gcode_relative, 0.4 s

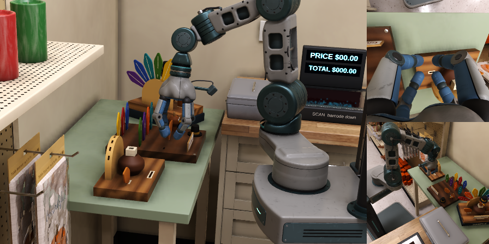R 374 -229 120, 11 21 -97, 84 51 20, 29, tips 0 -24 157, 24 0 158, 0 24 158, -24 0 157. Camera 461 1396 721, -7 -94 -33, -100 6 4

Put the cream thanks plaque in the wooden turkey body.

G91 G1 X-40.8 Y-88.1 Z-12.6 A3.0 B-0.9 C-0.4 S28.8
